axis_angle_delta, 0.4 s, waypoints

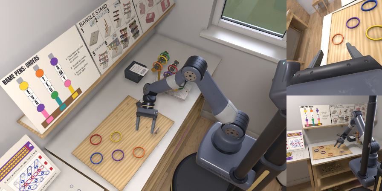R 470 195 899, -28 73 -62, 96 20 -21, 79. Base. Camera 90 815 2078, 34 -54 -77, -85 -53 0

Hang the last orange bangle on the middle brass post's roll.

position: -2.3 9.3 -4.7; rotation: -0.05 -0.57 0.82 23.8
base: 0.0 0.0 0.0
